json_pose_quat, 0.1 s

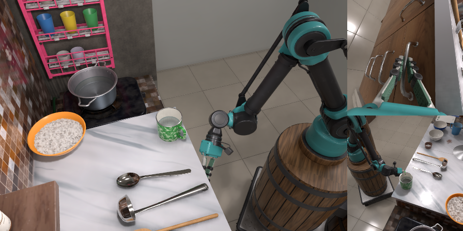R 610 371 42, -12 79 -60, 58 55 60, 11. Camera 472 882 1000, 31 -60 -74, -89 -46 -1
{"arm": {"position": [0.610, 0.371, 0.042], "rotation": [0.189, -0.252, -0.859, -0.403], "gripper": 0.011}}

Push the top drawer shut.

{"arm": {"position": [0.611, 0.371, 0.042], "rotation": [0.188, -0.248, -0.862, -0.400], "gripper": 0.026}}
